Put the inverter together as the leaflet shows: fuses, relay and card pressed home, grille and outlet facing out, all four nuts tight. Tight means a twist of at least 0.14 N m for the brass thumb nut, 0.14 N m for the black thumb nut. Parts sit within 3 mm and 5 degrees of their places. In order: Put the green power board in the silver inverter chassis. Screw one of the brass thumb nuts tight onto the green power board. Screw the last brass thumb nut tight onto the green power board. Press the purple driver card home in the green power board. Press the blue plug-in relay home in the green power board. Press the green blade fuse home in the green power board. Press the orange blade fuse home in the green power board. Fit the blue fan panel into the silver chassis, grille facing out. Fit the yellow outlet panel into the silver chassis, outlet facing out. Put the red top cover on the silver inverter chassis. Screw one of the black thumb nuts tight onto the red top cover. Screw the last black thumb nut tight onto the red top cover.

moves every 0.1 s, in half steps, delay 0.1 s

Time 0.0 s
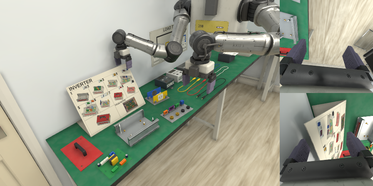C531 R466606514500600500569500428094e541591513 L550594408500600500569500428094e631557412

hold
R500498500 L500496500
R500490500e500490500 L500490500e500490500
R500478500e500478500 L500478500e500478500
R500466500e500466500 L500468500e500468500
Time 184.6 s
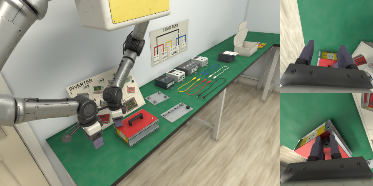C531 R457656434500600500486500599019e487571499 L439637386501600500437500577060e391546337

R502500500500620500500
R502500498500620500500
R502500498498620500500
R502500498498620500500
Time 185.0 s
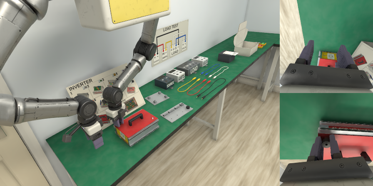C531 R457656434500600500568500574019e501577494 L439637386501600500437500577060e391546337

R501500496500620500500
R501500496500620500500
R499500496498620500500
R499500496498620500500
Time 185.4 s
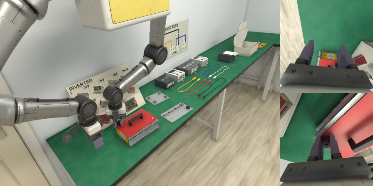C531 R457656434500600500600500494019e514581485 L439637386501600500437500577060e391546337

R499500496500620500500
R497500496500620500500
R497500496500620500500
R497500496500620500500
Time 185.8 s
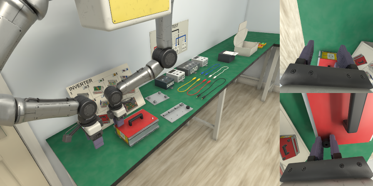C531 R457656434500600500559500419019e524582471 L439637386501600500437500577060e391546337

R497500496500620502500e523490429
R496500499500620502500
R496500499500620500500
R496500499500620500500
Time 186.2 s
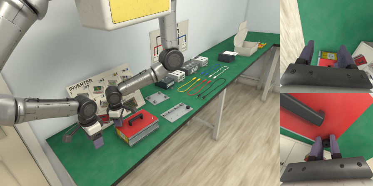C531 R457656434500600500475500403019e530580456 L439637386501600500437500577060e391546337

R496500501500620500500e502480436
R496500501500616500500
R498502500500614500500e495486462
R498502500500614500500e496492480
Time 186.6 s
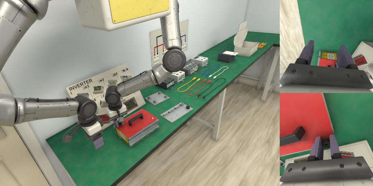C531 R457656434500600500410500457019e531575441 L439637386501600500437500577060e391546337

R498502500500614500500e499498492
R498502502500612500500e500500498
R500502502500612500500e498500502
R500502502500614500500e499500504
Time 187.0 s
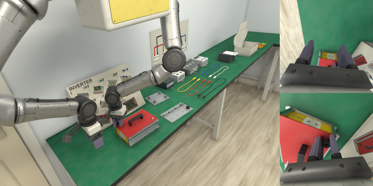C531 R457656434500600500408500539019e531575438 L439637386501600500437500577060e391546337

R500500502500596500510e501502504
R500500500500552500500
hold
hold
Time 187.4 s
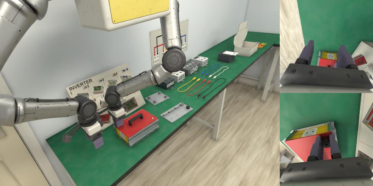C531 R457656434500600500442500581019e531574438 L439637386501600500437500577060e391546337

hold
R500498500500500500500
hold
R500500500
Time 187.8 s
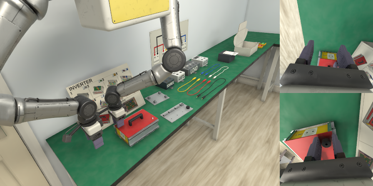C531 R457656434500600500442500581029e531574438 L439637386501600500437500577060e391546337

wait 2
R500498500500462500500e504512530
R500498500500420500500
R501500504500396500500
R500500500500386500500e494522576
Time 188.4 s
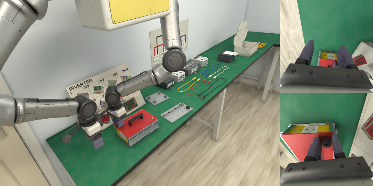C531 R457655434500600500421500562029e531577444 L439637386501600500437500577060e391546337

R500500500500380500500
R500500502500380500500
R500500500500380500500e476514578
R500500498500380498500
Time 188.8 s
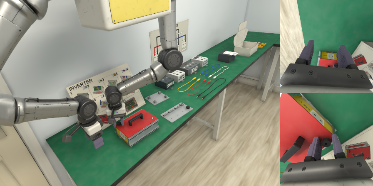C531 R457655434500600501402500479029e529581459 L439637386501600500437500577060e391546337

R500500502500380498500
R500500500498380500500e463502572
R500500500498380500500
R498500502500380500500
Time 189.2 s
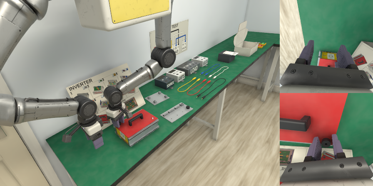C531 R457655434500600500455500411029e522582475 L439637386501600500437500577060e391546337

R500500498500380500500e446490559
R500500498500380498500
R498500502500382498500
R498500500498382498500
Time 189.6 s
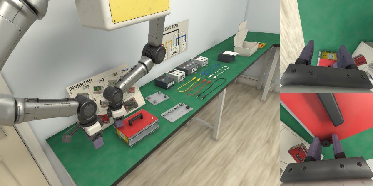C531 R457655434500600501542501409029e511580488 L439637386501600500437500577060e391546337

R500500498498380500500e435478543
R500500500500380500500
R498500500500380500500
R500500500500380500500
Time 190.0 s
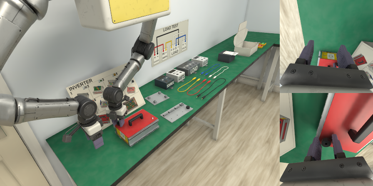C531 R457655434500600500597500476029e497576497 L439637386501600500437500577060e391546337

R500498500500380500500e428466518
R500498498500380498500
R498500500500382498500
R500500500500386500500e460478501
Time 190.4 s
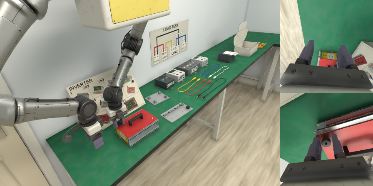C531 R457655434500600500579500561029e482569500 L439637386501600500437500577060e391546337

R500500500500386500500e488494500
R502500500500386498500e496498501
R500500500500386498500e496496501
R500500500498386500500e498498500
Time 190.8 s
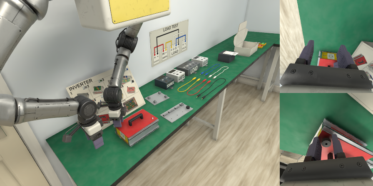C531 R457655434500600500506500600029e477566500 L439637386501600500437500577060e391546337

R500500498498386500500e494496499
R500500500500386500485
R498498500500414500500
R498500500500460500500
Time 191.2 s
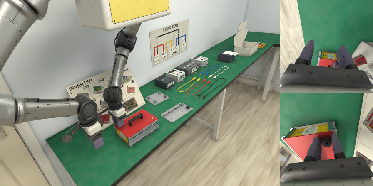C531 R457655434500600500429500570029e473564500 L439637386501600500437500577060e391546337

R502500500
hold
R502500500500532500500e542526506
R502500500500580500493
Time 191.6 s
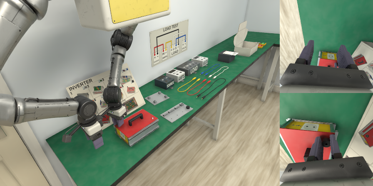C531 R457655434500600500417500556020e470562499 L439637386501600500437500577060e391546337

R502500500500610500504e582546501
R502500500500618500500
R502500500500620500500
R502502500500622500500
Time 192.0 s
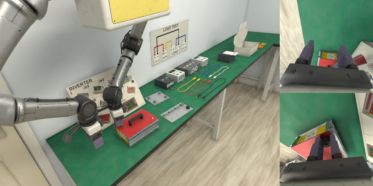C531 R457655434500600500473500596020e486570500 L439637386501600500437500577060e391546337

R502502498500622500500
R502502498500620500500
R502502498500620500500
R502502498500620500500
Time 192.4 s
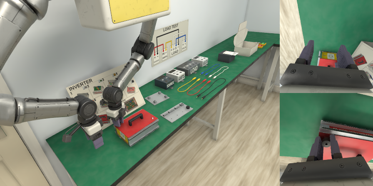C531 R457655434500600500557500582020e500577495 L439637386501600500437500577060e391546337

R501502496500622500500
R501502496498622500500
R499502496498620500500
R499502496498620500500
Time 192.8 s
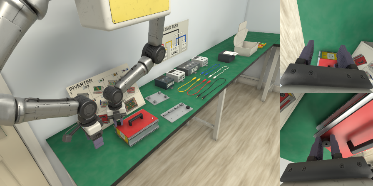C531 R457655434500600500600500507020e514581486 L439637386501600500437500577060e391546337

R499502496498622500500
R499502496500622500500
R497502496500620500500
R497502496498620500500e528494434
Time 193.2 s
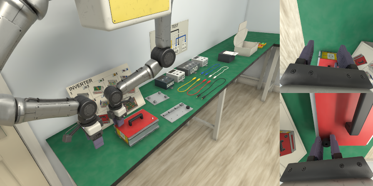C531 R457655434500600500569500428020e524582472 L439637386501600500437500577060e391546337

R497502496498622500500
R498502498500620500500
R498502498500620500500
R498502498500622500500
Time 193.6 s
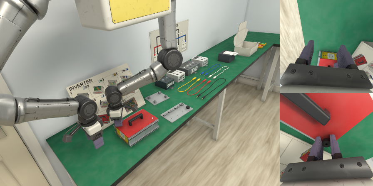C531 R457655434500600500488500401020e530580457 L440637386501600500437500577060e391546337

R498502498500620500500e504482436
R498502500500616502500
R498502500500616500500e496482448
R498502500500616500500e497490474
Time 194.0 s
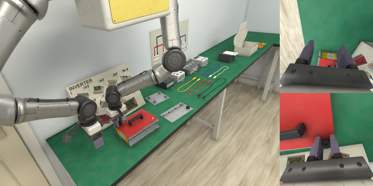C531 R457655434500600500416500445020e531576442 L439637386501600500437500577060e391546337

R498502500500614500500e500498498
R500502500500614500500e499502504
R500502500500614500500e501502504
R500502500500614500500e499498494
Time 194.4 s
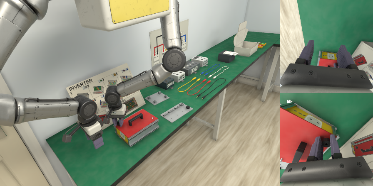C531 R457656434500600500404500527020e531575439 L439637386501600500437500577060e391546337

R500502500500600500510e498494488
R500500500500556500508
R500500500500518500500
hold
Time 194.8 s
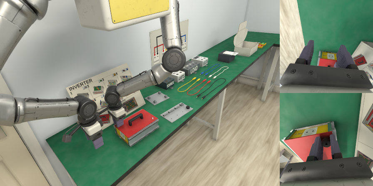C531 R457656434500600500441500581026e531574437 L439637386501600500437500577060e391546337

hold
hold
hold
R500498500500460500500e506512529
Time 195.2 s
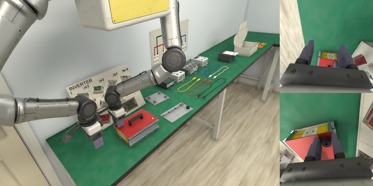C531 R457656434500600500442500581028e531574437 L439637386501600500437500577060e391546337

R500498500500420500500
R501500504500396500500
R500500500500386500500e496524578
R500500500500382500500
